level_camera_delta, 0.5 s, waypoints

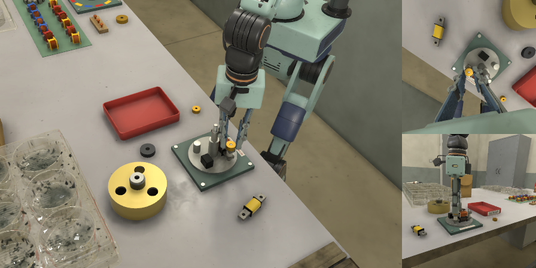R 106 667 650, 0 100 0, -99 0 10, 22. Base. Camera 755, 4 71 70, 100 -5 0

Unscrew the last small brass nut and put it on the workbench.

R501500500500367500491 B500500500
